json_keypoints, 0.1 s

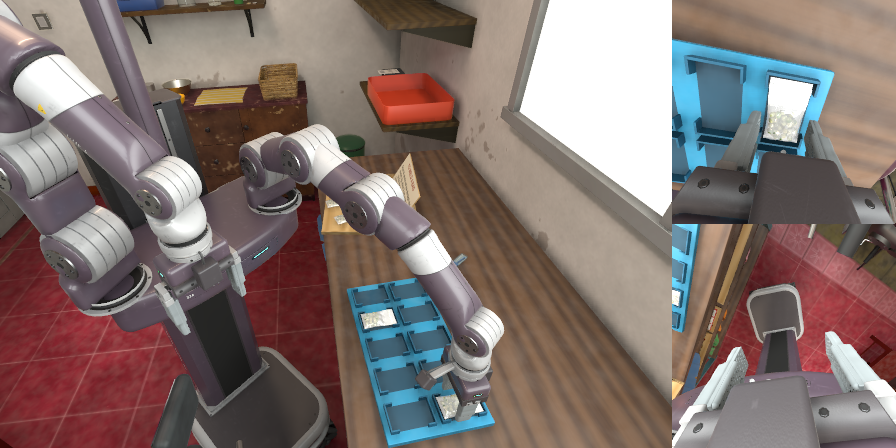R 263 -99 323, 0 0 -100, 0 -100 0, 94. L 592 184 45, 0 0 -100, 81 -59 0, 54. Base. Camera 696 -228 785, -57 55 -61, 72 69 -4
{"right": {"points": [263.1, -98.5, 443.2, 262.8, -41.6, 323.2, 262.8, -155.6, 323.3]}, "left": {"points": [592.1, 184.1, 164.5, 622.1, 162.3, 44.6, 562.5, 205.9, 44.4]}, "base": [0.0, 0.0, 0.000]}

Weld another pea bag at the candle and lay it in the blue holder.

{"right": {"points": [262.5, -98.5, 443.3, 262.3, -41.7, 323.3, 262.4, -155.7, 323.4]}, "left": {"points": [568.7, 197.1, 181.5, 599.6, 176.7, 61.5, 538.1, 217.6, 61.4]}}
